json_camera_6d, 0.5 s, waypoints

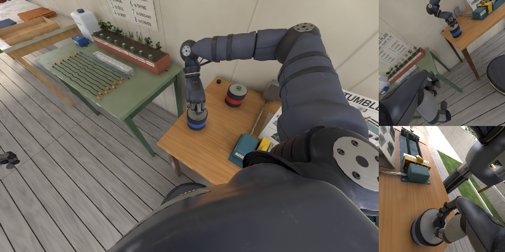R 39 -81 569, 0 52 85, 22 83 -51, 25, tips 15 25 125, 24 63 126, 7 66 126, -10 40 66, -21 39 59. L -508 135 346, 0 52 85, -57 70 -43, 21, tips 17 -22 106, 17 -73 107, 6 -43 74, -10 -40 66, -22 -39 59. Base. Camera 1406, 0 -52 -85
{"right": {"position": [0.039, -0.081, 0.569], "rotation": [0.977, -0.183, 0.114, 0.215, 0.831, -0.512], "gripper": 0.025, "thumb": [0.015, 0.025, 0.125], "index": [0.024, 0.063, 0.126], "middle": [0.007, 0.066, 0.126], "ring": [-0.010, 0.040, 0.066], "little": [-0.021, 0.039, 0.059]}, "left": {"position": [-0.508, 0.135, 0.346], "rotation": [0.825, 0.482, -0.295, -0.566, 0.703, -0.432], "gripper": 0.021, "thumb": [0.017, -0.022, 0.106], "index": [0.017, -0.073, 0.107], "middle": [0.006, -0.043, 0.074], "ring": [-0.010, -0.040, 0.066], "little": [-0.022, -0.039, 0.059]}, "base": [0.000, 0.000, 0.000]}

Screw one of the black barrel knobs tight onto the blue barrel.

{"right": {"position": [0.038, -0.080, 0.572], "rotation": [0.916, 0.342, -0.212, -0.402, 0.781, -0.479], "gripper": 0.007, "thumb": [0.016, 0.045, 0.119], "index": [0.023, 0.056, 0.123], "middle": [0.006, 0.055, 0.121], "ring": [-0.010, 0.040, 0.060], "little": [-0.020, 0.039, 0.055]}, "left": {"position": [-0.508, 0.134, 0.347], "rotation": [0.820, 0.488, -0.298, -0.572, 0.699, -0.429], "gripper": 0.022, "thumb": [0.016, -0.021, 0.106], "index": [0.017, -0.073, 0.108], "middle": [0.006, -0.043, 0.074], "ring": [-0.010, -0.040, 0.066], "little": [-0.021, -0.039, 0.059]}, "base": [0.000, 0.000, -0.001]}
